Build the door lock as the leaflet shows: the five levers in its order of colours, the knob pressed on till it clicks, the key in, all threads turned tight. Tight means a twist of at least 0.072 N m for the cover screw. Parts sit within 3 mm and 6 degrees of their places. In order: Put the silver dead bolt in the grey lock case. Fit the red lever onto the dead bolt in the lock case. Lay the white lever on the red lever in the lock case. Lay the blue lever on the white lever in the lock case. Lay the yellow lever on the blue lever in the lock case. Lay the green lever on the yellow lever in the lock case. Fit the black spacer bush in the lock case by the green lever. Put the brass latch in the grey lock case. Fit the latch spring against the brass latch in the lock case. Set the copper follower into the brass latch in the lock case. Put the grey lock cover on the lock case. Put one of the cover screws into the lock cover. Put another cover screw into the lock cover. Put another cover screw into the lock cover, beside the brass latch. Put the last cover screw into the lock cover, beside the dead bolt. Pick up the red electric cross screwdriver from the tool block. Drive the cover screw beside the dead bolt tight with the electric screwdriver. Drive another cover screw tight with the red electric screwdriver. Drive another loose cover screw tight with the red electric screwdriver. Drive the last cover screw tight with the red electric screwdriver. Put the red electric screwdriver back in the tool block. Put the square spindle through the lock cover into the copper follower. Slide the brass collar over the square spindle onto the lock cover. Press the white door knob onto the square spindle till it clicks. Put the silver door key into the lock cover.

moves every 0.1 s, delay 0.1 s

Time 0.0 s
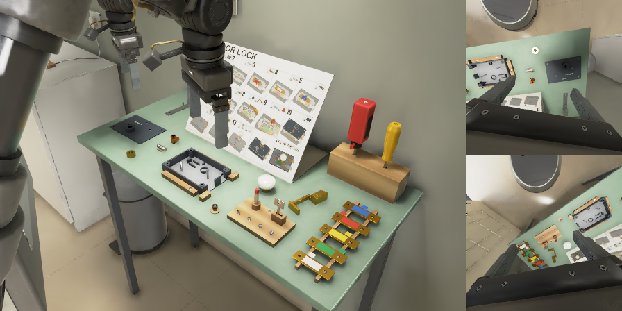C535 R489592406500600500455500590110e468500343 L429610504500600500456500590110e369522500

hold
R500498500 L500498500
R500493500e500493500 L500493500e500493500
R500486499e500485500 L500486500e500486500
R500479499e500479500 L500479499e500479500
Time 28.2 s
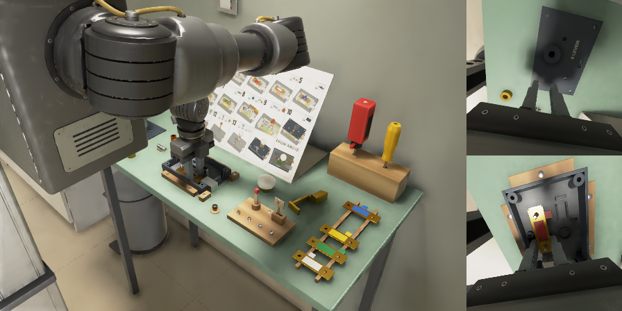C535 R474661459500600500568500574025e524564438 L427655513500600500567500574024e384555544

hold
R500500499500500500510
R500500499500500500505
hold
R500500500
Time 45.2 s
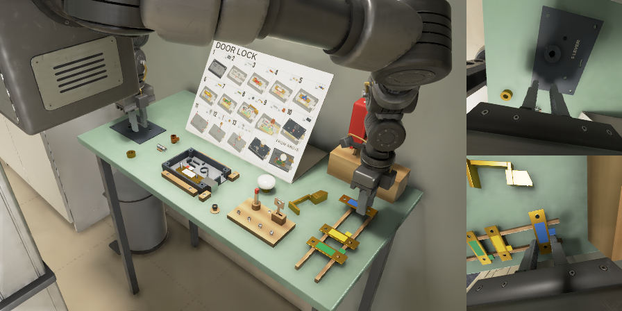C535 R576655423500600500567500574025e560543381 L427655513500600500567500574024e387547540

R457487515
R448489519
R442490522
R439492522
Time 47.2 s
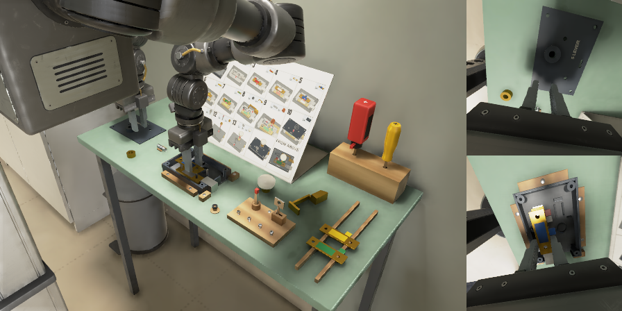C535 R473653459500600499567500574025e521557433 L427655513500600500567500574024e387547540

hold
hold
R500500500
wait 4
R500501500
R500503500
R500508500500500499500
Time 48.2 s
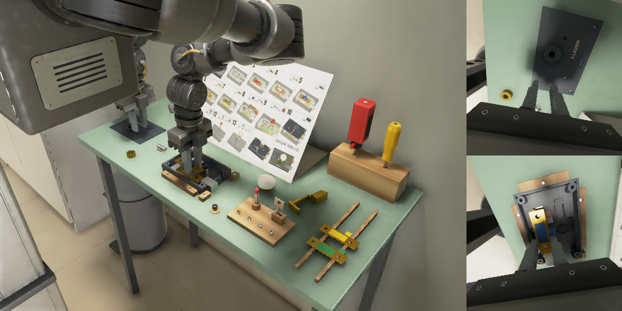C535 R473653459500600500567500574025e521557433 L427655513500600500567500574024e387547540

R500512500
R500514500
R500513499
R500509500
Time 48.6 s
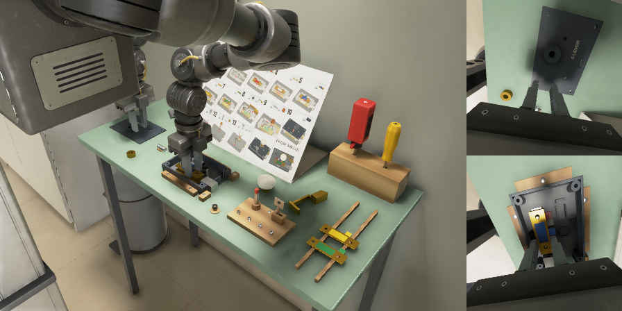C535 R473658459501600499567500574025e519560433 L427655513500600500567500574024e387547540

hold
hold
hold
R500501499500500500510
R500501499500500500505
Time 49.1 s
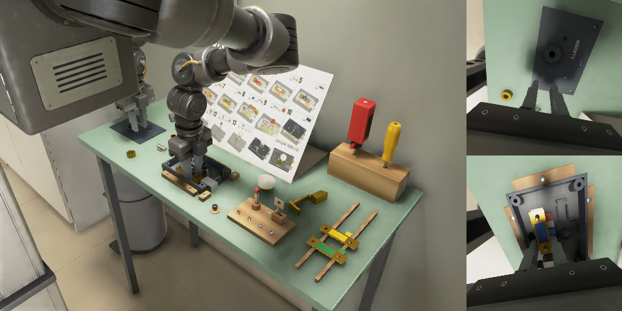C535 R473660459501600500567500574025e519561432 L427655513500600500567500574024e387547540

hold
hold
hold
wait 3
R500496500
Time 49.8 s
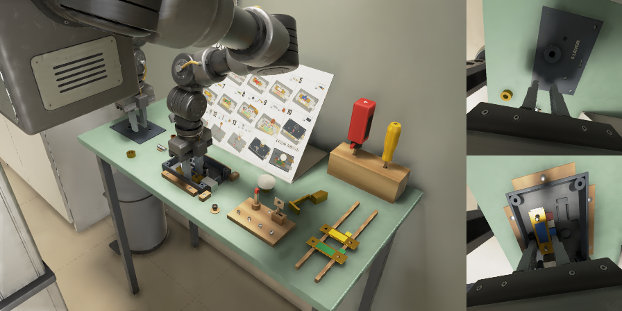C535 R473660459501600500567500574030e519561432 L427655513500600500567500574024e387547540

R501491500
R503484499
R507479496
R515478491
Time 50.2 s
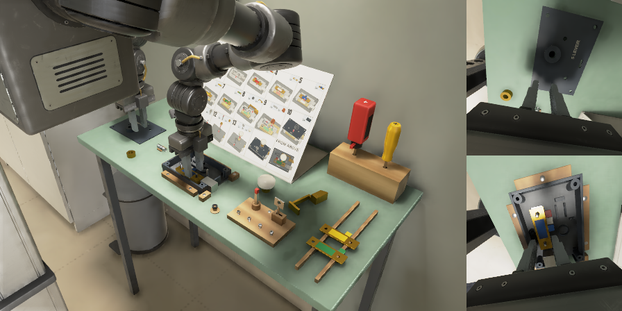C535 R474655459501600500567499574030e520559433 L427655513500600500567500574024e387547540

R524480484
R535481477
R544482471500500501503
R553483466
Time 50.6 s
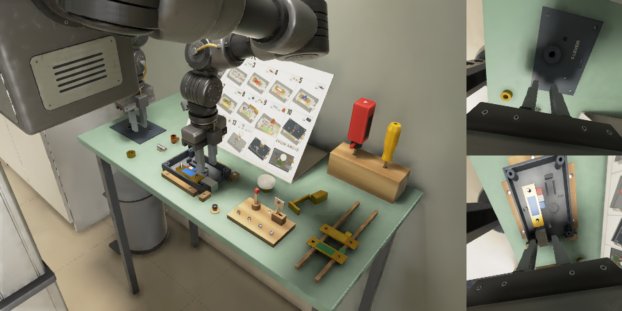C535 R486647452501600500567499574030e531553427 L427655513500600500567500574024e387547540

R557483463500500500505
R559485461e543476446
R560487461
R560491461
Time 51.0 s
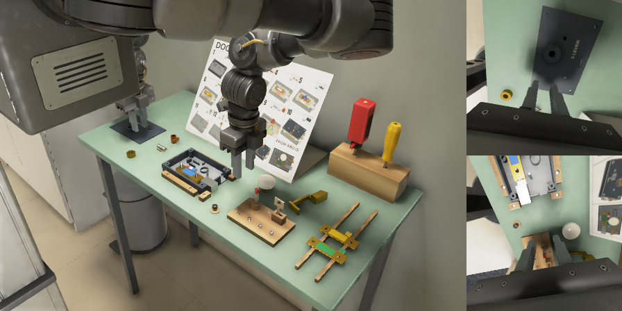C535 R509640436501600500567499574035e550544407 L427655513500600500567500574024e387547540

R560495461
R559500461
R559506462
R555517465500501501500e506497453
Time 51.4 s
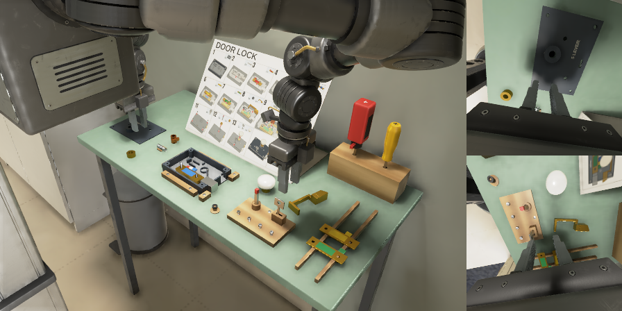C535 R535639420501600500567499574035e562537380 L427655513500600500567500574024e387547540

R549527468
R540532475500500500500
R531534480
R519526488
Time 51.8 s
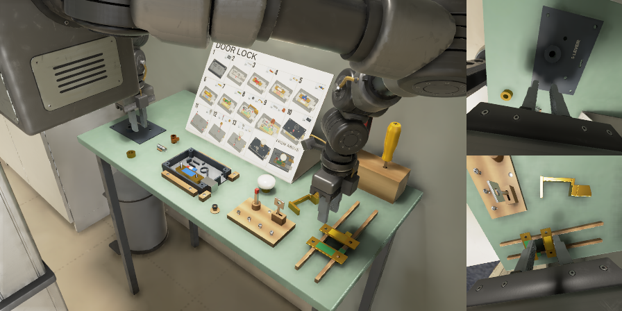C535 R554650408500600500567500574035e563539364 L427655513500600500567500574024e387547540

R511517492
R504508497
R501503499
hold
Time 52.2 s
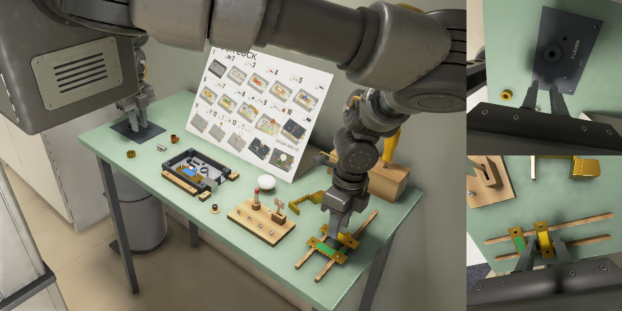C535 R558657405500600500567500574035e562543362 L427655513500600500567500574024e387547540

hold
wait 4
R499502500
R499505500
R500507500
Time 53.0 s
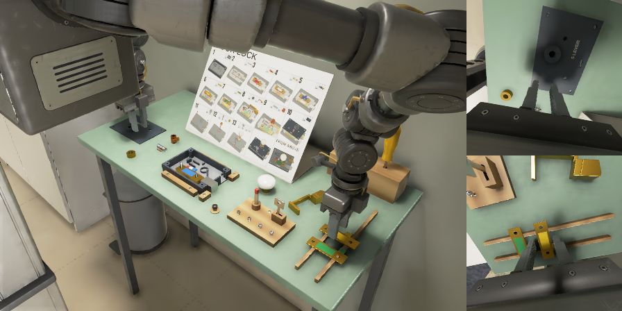C535 R558657405500600500567500574035e562543363 L427655513500600500567500574024e387547540

R500508500
R500506500
hold
hold
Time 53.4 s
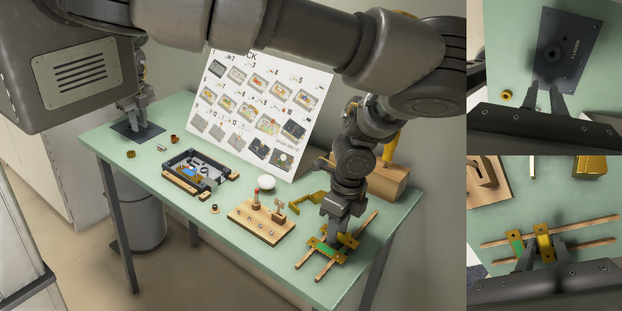C535 R558660405500600500567500574035e562545364 L427655513500600500567500574024e387547540

R500500500500500500465
hold
hold
hold
hold
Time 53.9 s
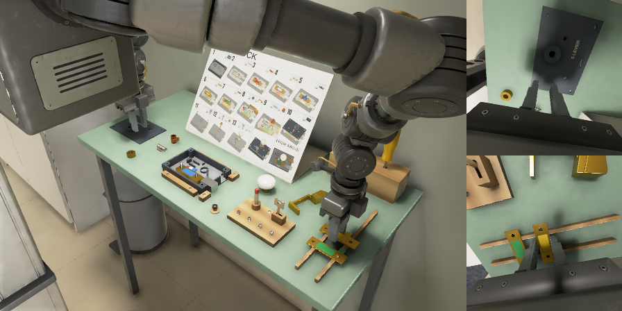C535 R558660405500600500567500574025e561545364 L427655513500600500567500574024e387547540

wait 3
R499497500
R499492500
R497485502
R493480504
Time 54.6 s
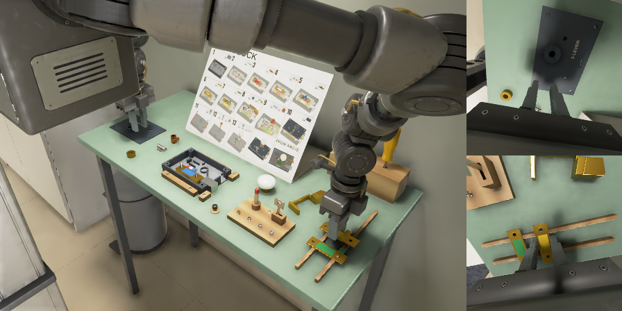C535 R558658405500600500567500574025e562544363 L427655513500600500567500574024e387547540

R485476510
R476475516
R466474524
R458475528
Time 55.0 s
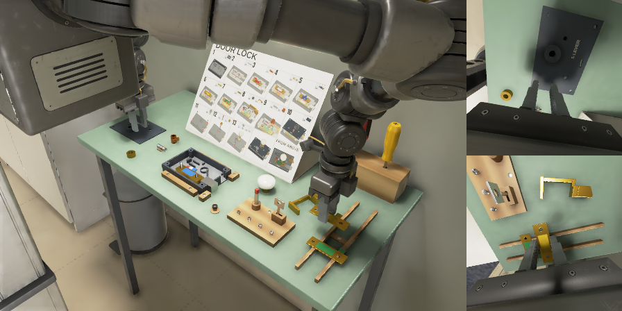C535 R550648410500600500567500574025e563540364 L427655513500600500567500574024e387547540

R449477534e497495544
R444480537
R443487538
R442493538
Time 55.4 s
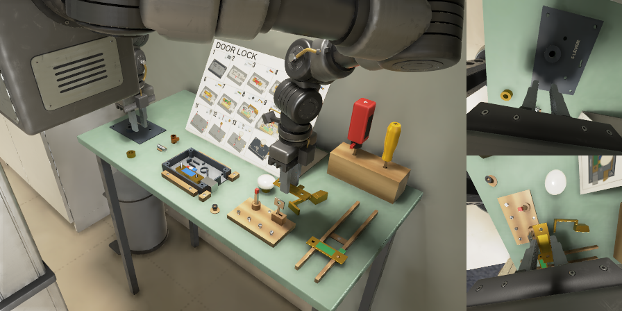C535 R529639425500600500567500574025e562538380 L427655513500600500567500574024e387547540

R442500538
R442504538
R442508537e462515560
R442511538e457515557
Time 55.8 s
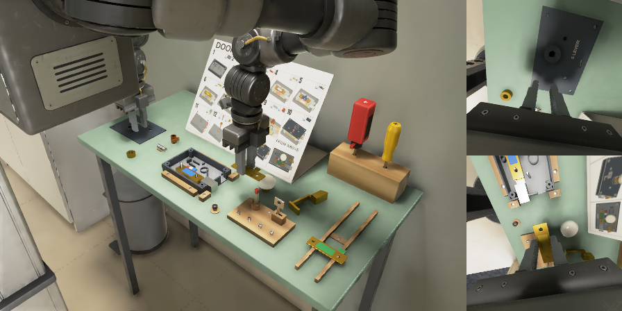C535 R505640440500600500567500574025e551543406 L427655513500600500567500574024e387547540

R442514537
R445515536
R451516531
R460515526
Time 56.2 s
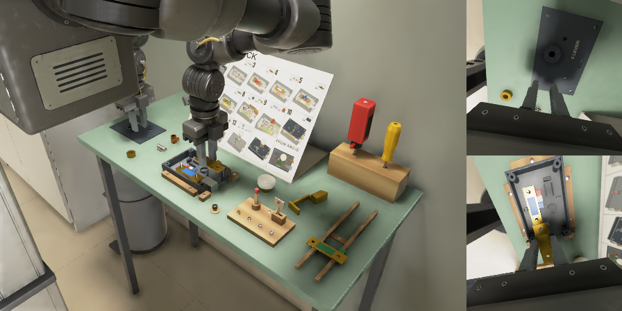C535 R481646456500600499567501574025e532550428 L427655513500600500567500574024e387547540

R470515519
R480514513
R490511508
R495507503
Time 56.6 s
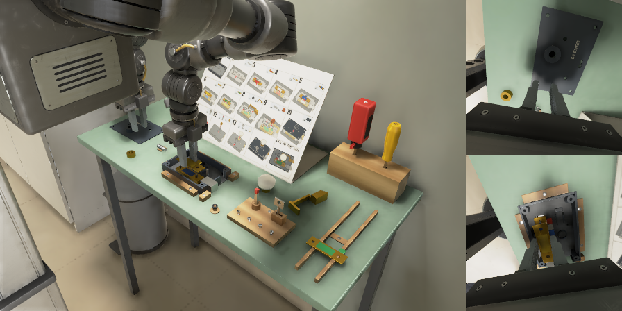C535 R469652463500600500567500574025e518556436 L427655513500600500567500574024e387547540

hold
hold
hold
R500500500
hold
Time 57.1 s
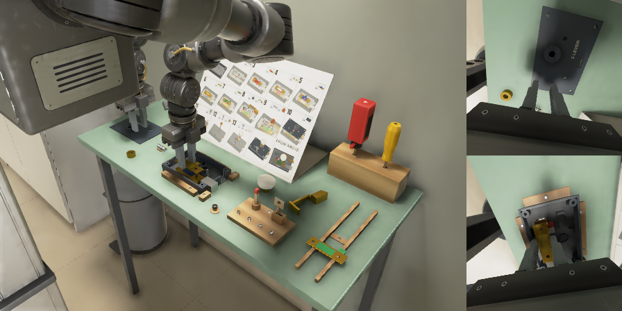C535 R469653463500600500567500574025e516557436 L427655513500600500567500574024e387547540

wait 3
R500501500
R501503500
R501507500
R501510499500500499500
R500512499
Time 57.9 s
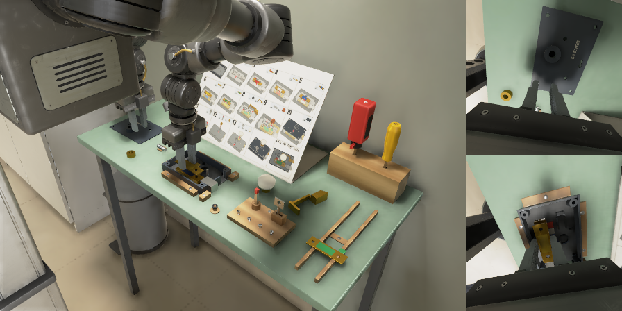C535 R469655464500600500567500574025e516558436 L427655513500600500567500574024e387547540

R499511500
R500508500
R500503500
hold
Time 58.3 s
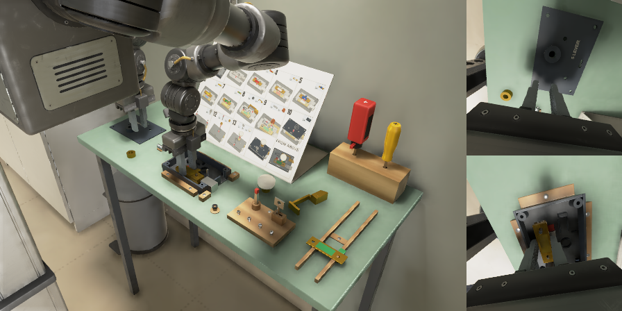C535 R469659463501600500567500574025e514561436 L427655513500600500567500574024e387547540

hold
R500501500500500500510
R500501500500500500505
hold
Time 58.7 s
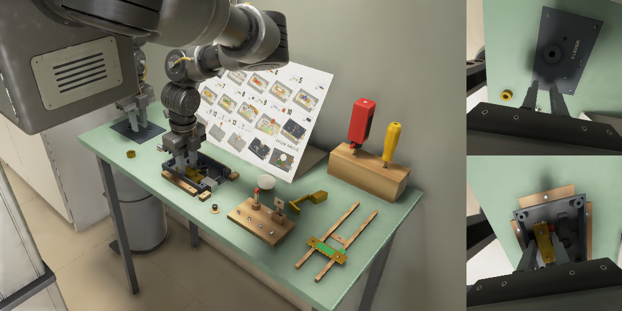C535 R469659463501600500567500574035e514561436 L427655513500600500567500574024e387547540

hold
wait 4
R500497500
R501494499
R502489498
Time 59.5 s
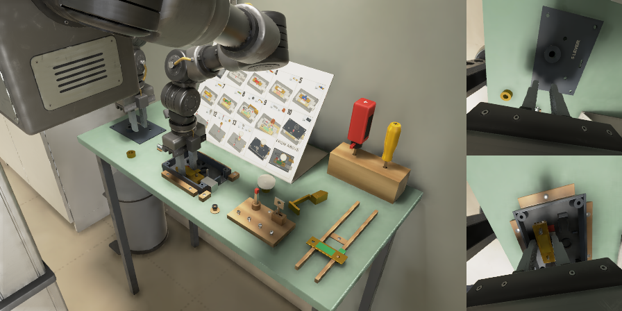C535 R469659463501600500567500574030e514561436 L427655513500600500567500574024e387547540

R505485496
R511482491
R518482484
R527483477
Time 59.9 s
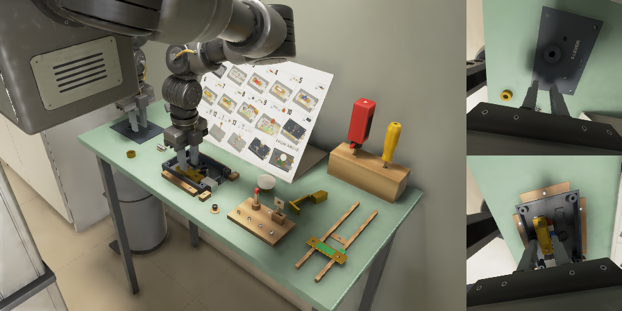C535 R471653461501600500567500574030e518557435 L427655513500600500567500574024e387547540

R535484471500500500503
R542484464
R546484459499500501504
R549484457
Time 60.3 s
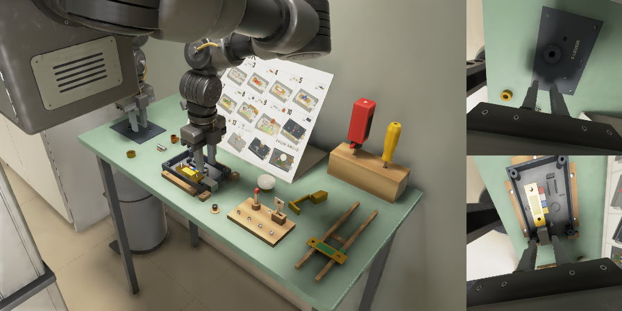C535 R485646450501600500567499574033e534552425 L427655513500600500567500574024e387547540

R550485457
R551488456e539481443
R551491456e534481439
R551494456500500500503e529483434
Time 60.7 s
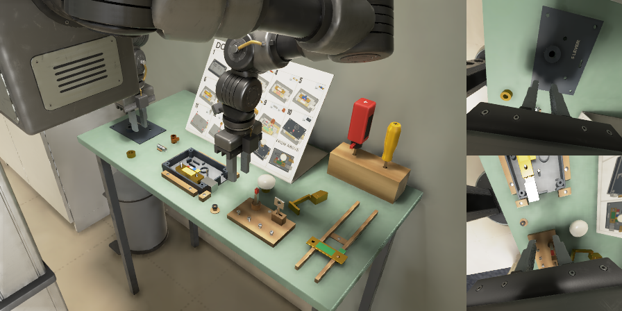C535 R506640432500600500567500574034e552544403 L427655513500600500567500574024e387547540

R550498457e523486432
R551504456e516490431
R550511457e509494434
R546521460
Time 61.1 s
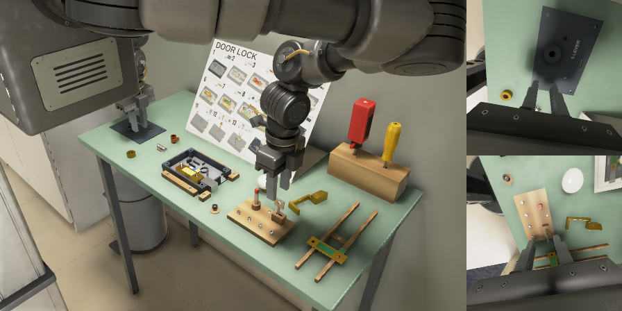C535 R527639414500600500567500574037e562538375 L427655513500600500567500574024e387547540

R541528464
R534531471
R527529477
R518523485
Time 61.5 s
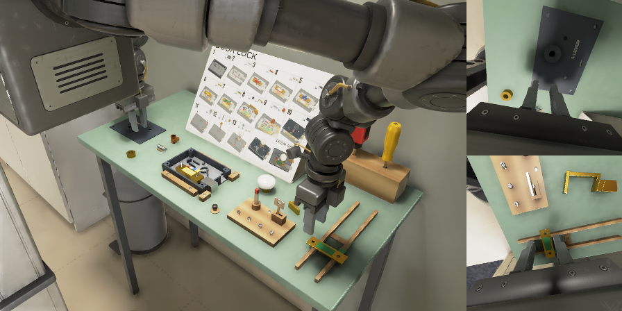C535 R545650399500600500567500574037e563540356 L427655513500600500567500574024e387547540

R511514490
R505506496
R502502499
hold
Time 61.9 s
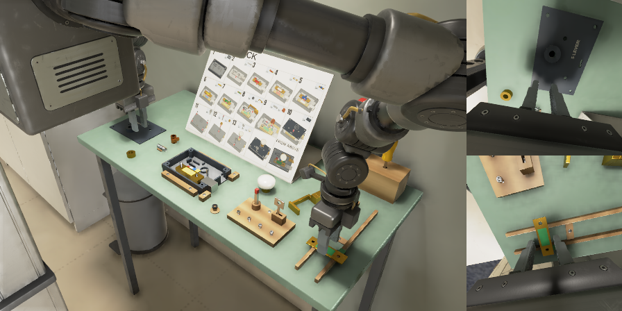C535 R550657394500600500567500574037e562543352 L427655513500600500567500574024e387547540

hold
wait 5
R499502500
R499505500
R499507500
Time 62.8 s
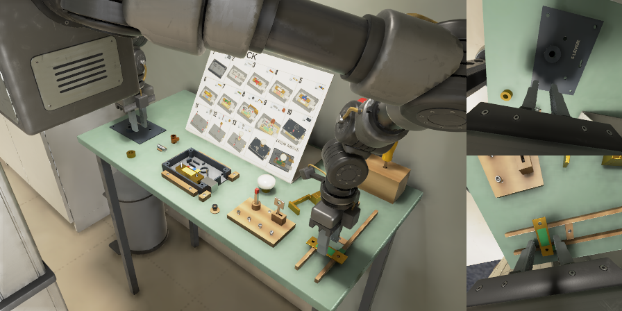C535 R550657394500600500567500574037e561543352 L427655513500600500567500574024e387547540

R500508500
R500507500
hold
hold
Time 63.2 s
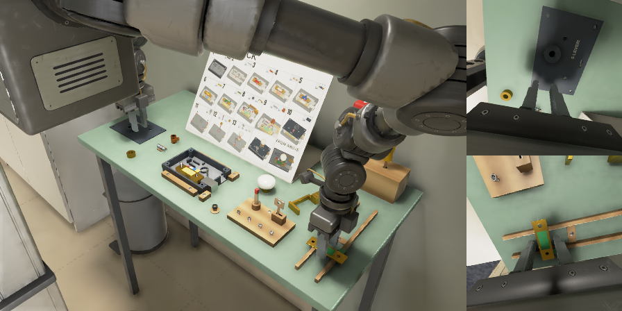C535 R550660395500600500567500574037e561545353 L427655513500600500567500574024e387547540

R500500499500500500463
hold
hold
hold
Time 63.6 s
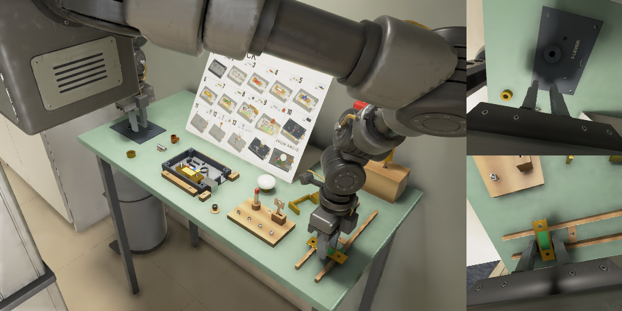C535 R550660394500600500567500574026e561545353 L427655513500600500567500574024e387547540

hold
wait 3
R500495500
R499488501
R497478503
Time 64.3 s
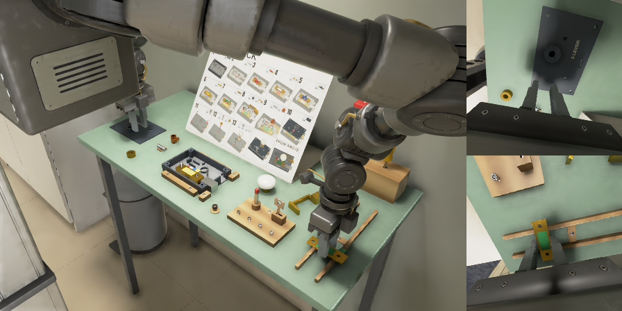C535 R550659394500600500567500574025e561545353 L427655513500600500567500574024e387547540

R494470505
R486465512e505481505
R478464519e506481515
R469469527
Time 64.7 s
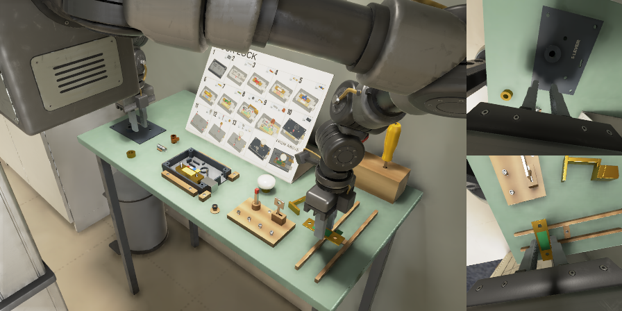C535 R546646398500600501567500574025e562539352 L427655513500600500567500574024e387547540

R462477533
R455487539
R450495543
R447499545
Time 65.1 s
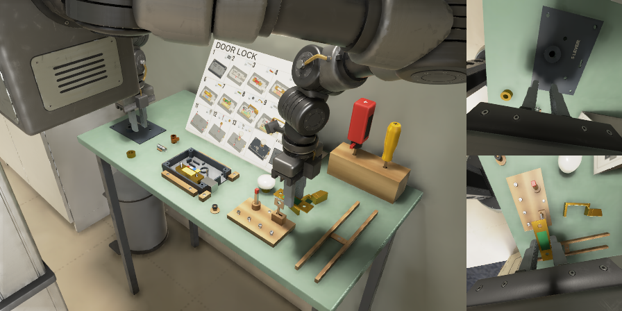C535 R530638412500600500567500574025e563536368 L427655513500600500567500574024e387547540

R446500546e479512575
R447502545e474510572
R448505544
R448508544
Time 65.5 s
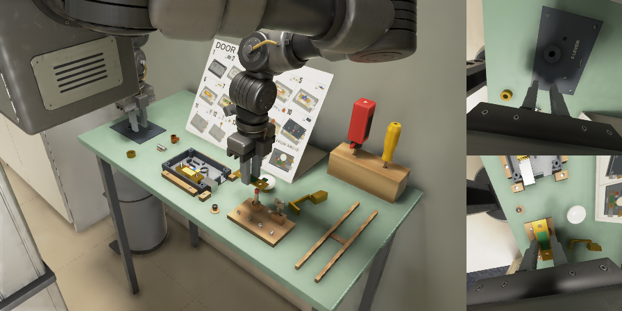C535 R507639431500600500567500574025e555542398 L427655513500600500567500574024e387547540

R448511544
R448514544
R451515541
R457516536
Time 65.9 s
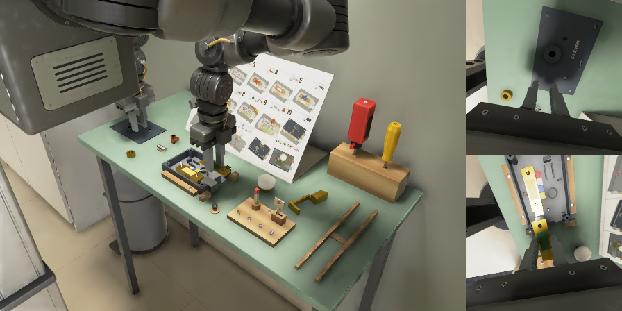C535 R486644449500600499567501574025e538549422 L427655513500600500567500574024e387547540

R464516531
R474515523
R481514515
R490510508
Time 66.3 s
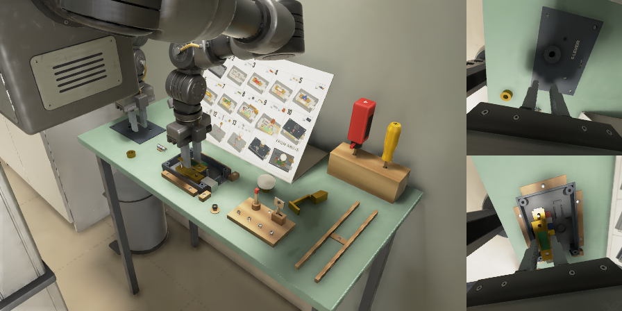C535 R472651461500600499567500574025e521555434 L427655513500600500567500574024e387547540

R496507503
R500503501
hold
hold
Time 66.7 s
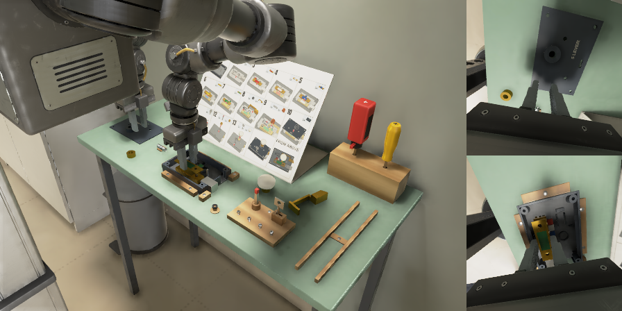C535 R470653462500600500567500574025e517557435 L427655513500600500567500574024e387547540

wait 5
R500501500
R500504500
R500510500
R500515499
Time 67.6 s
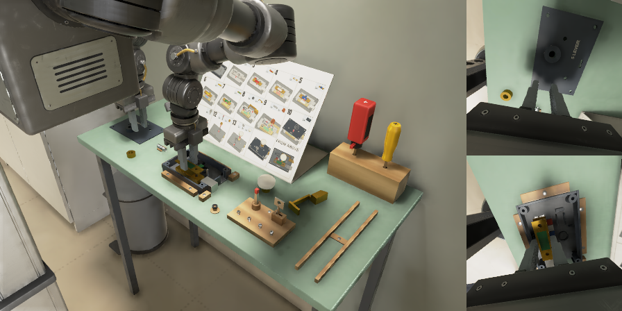C535 R470654462500600500567500574025e517558435 L427655513500600500567500574024e387547540

R500512499
R500505500
hold
R500501500
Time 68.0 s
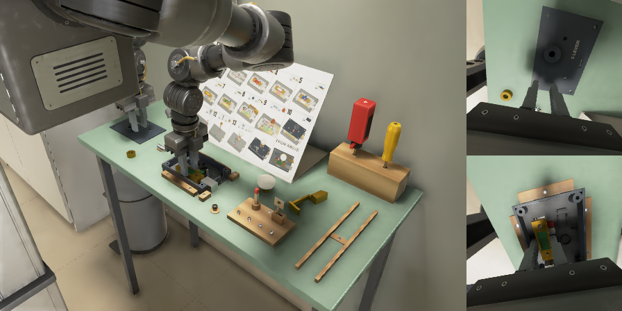C535 R470658462500600500567500574025e516560435 L427655513500600500567500574024e387547540

hold
hold
R500500500500500500510
R500500500500500500505
hold
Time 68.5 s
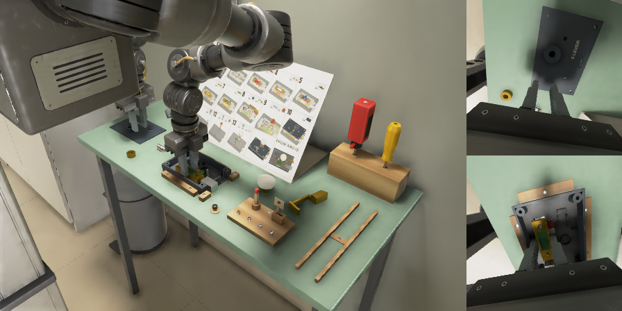C535 R470658462500600499567500574026e516560435 L427655513500600500567500574024e387547540

hold
hold
hold
R500498500
R500495499
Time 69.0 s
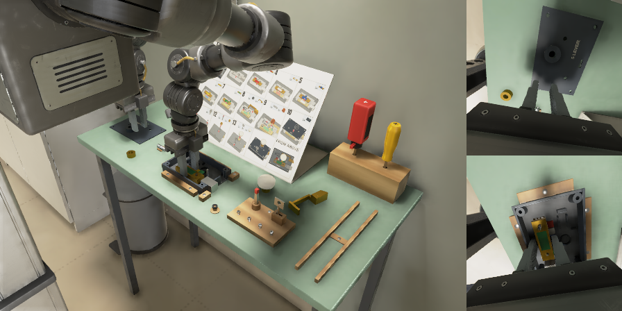C535 R470659462500600500567500574030e516560435 L427655513500600500567500574024e387547540

R501490498
R503487495500501500497
R507487487
R512489477500502500500
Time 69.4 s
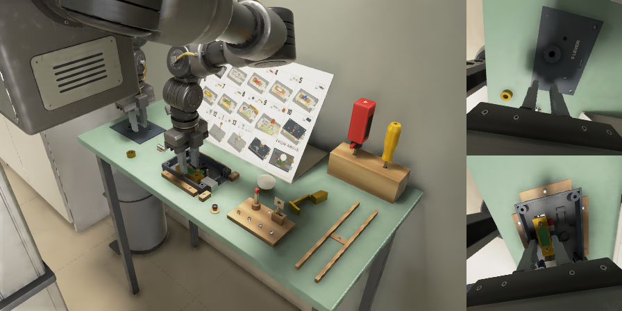C535 R471655461500600500568500574030e518558435 L427655513500600500567500574024e387547540

R518491468500502500500
R522494460500503500500
R525499454500503500500
R525503454500503500500e531501468
